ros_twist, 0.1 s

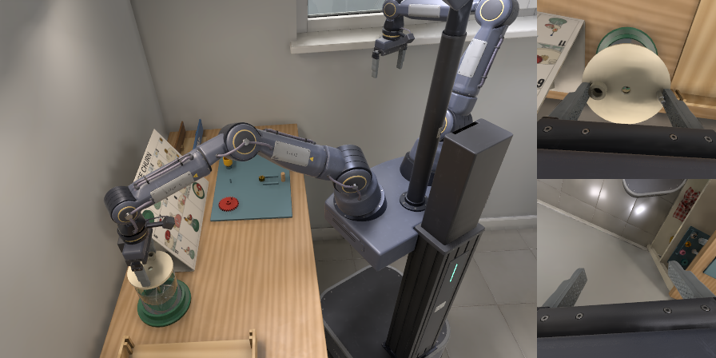R 381 -230 338, 0 0 -100, 0 100 0, 110. L 140 796 177, 0 0 -100, -90 43 0, 96. Base. Camera -600 794 1001, 68 -34 -65, -50 -86 -7

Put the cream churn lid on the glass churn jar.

right_twist: {linear: {x: 0.000, y: 0.000, z: 0.000}, angular: {x: 0.00, y: 0.00, z: 0.00}}
right_gripper: {position: 0.110}
left_twist: {linear: {x: 0.002, y: -0.002, z: -0.027}, angular: {x: 0.00, y: 0.00, z: 0.00}}
left_gripper: {position: 0.085}
cmd_vel: {linear: {x: 0.000, y: 0.000}, angular: {z: 0.00}}
